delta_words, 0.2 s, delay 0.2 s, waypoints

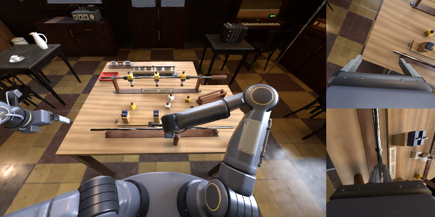R 31 608 354, 0 91 42, -2 -42 91, 13. L -487 438 276, -12 91 40, 96 0 29, 110. Base. Head 0 50. Camera 674, 0 77 64, 100 0 0

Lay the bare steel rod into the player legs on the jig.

R left 9 up 72 away 23 tipleft 1 close 7 L right 0 tipleft 1 B500500500
